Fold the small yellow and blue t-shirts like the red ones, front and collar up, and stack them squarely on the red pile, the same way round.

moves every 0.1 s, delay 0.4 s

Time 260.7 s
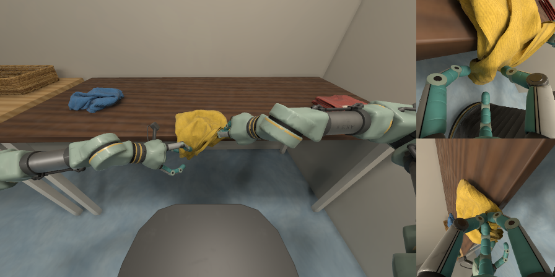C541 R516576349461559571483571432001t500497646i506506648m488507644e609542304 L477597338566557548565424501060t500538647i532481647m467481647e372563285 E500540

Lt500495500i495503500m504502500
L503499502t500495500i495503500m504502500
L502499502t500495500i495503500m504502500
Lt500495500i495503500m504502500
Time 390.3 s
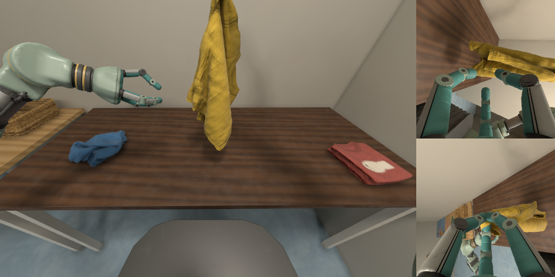C541 R511476364449557565536582456000t500495647i505504648m492506648e579491291 L459546352582542539515419556039t500528647i524486647m476486647e371557284 E500540

R502499497506489492500 L500502499516512503500
R502499497506488492500 L500502500517512503500
R501500497506488492500 L500503499516511504500
R501499497506488492500 L499502499516511504500
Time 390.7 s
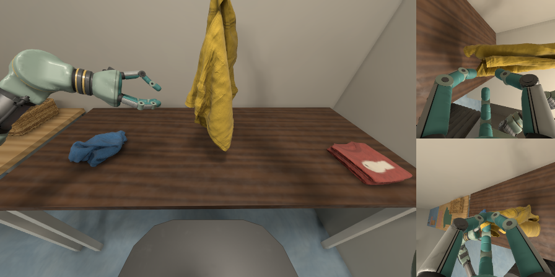C541 R511476363446558561550581468000t500496647i506504649m492506648e579491291 L458547352585539536525411537039t500528647i524486647m476486647e371560284 E500540

R501499496506488492500 L499502499516511504500
R502499496506488492500 L499502499517511504500
R502499497506488492500 L499502499516511503500
R502499497506488492500 L500502499516512503500
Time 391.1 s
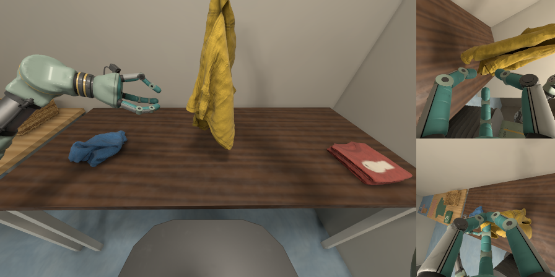C541 R511476363444559558560577479000t500496647i506504648m492507648e578491291 L458548352588536531532407518039t500528647i524486647m476486647e371562284 E500540

R501499497506488492500 L500502499516512504500
R501499496506488492500 L499502500517511504500
R501499497506489492500 L499502499516511504500
R501499496506490493500 L500502499515510503500
